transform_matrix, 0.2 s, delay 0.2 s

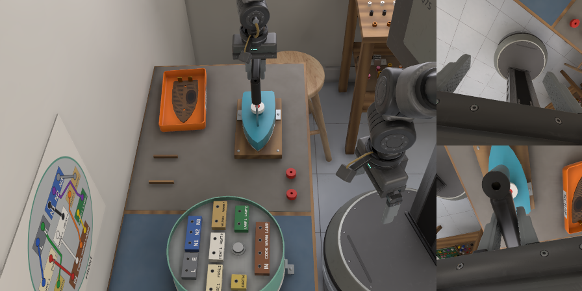R 438 -279 979, 0 0 -100, 94 -33 0, 24. L 347 202 1052, 0 0 -100, 0 -100 0, 110. Base. Camera 712 675 1930, -9 -62 -78, -96 27 -10
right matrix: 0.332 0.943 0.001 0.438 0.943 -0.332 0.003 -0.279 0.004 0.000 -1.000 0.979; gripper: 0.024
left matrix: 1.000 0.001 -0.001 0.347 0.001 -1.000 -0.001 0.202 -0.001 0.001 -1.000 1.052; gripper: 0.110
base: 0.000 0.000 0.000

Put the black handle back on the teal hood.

right matrix: 0.332 0.943 0.000 0.439 0.943 -0.332 0.004 -0.279 0.004 -0.001 -1.000 0.961; gripper: 0.010
left matrix: 1.000 0.001 0.000 0.347 0.001 -1.000 -0.001 0.201 0.000 0.001 -1.000 1.052
